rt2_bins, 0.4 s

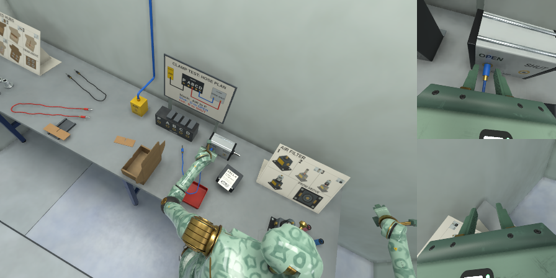R 560 -510 1175, 74 -29 -60, -55 -78 -30, 42. L 591 379 919, 75 -1 -66, -2 -100 -1, 34. Base. Camera -106 287 2064, 55 10 -83, 42 -89 17

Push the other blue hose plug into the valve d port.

0 128 128 128 128 128 128 158 108 138 159 127 134 142 157 128 128 128
